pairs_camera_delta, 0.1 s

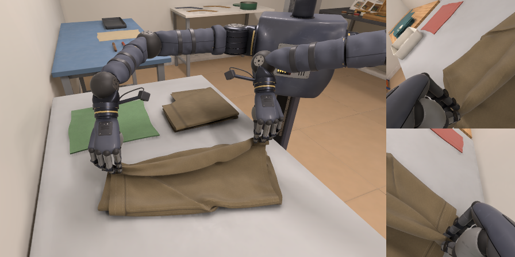R -206 105 684, 0 83 56, 12 55 -82, 2, tips 15 36 125, 19 53 126, 4 53 126, -13 47 122, -28 49 109. L 196 29 756, 0 83 56, -4 -56 83, 0, tips 16 -38 125, 22 -51 126, 5 -49 126, -12 -47 121, -28 -49 109. Base. Camera 534, 0 -83 -56

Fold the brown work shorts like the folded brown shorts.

R: position x=+0 y=+2 z=+6 rotation rx=+0.0 ry=-0.4 rz=-0.3 grip=-2 thumb thumb_x=+4 thumb_y=+35 thumb_z=-16 index index_x=+0 index_y=-21 index_z=-9 middle middle_x=+1 middle_y=-11 middle_z=-6 | L: position x=+0 y=+3 z=+13 rotation rx=+0.1 ry=+0.0 rz=+0.1 thumb thumb_x=+3 thumb_y=-35 thumb_z=-17 index index_x=-3 index_y=+20 index_z=-9 middle middle_x=+0 middle_y=+10 middle_z=-5
